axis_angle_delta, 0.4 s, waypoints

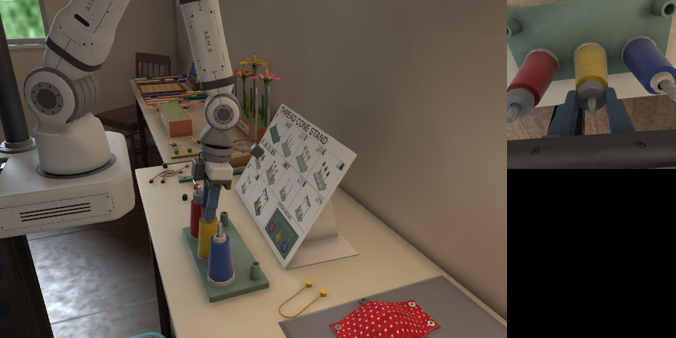R 319 -152 136, -17 -1 -98, 0 -100 1, 30. Base. Camera 156 -894 576, 31 86 -41, 94 -34 1

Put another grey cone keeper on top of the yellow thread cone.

position: 0.0 0.0 0.1; gripper: 4.2
base: 0.0 0.0 0.0
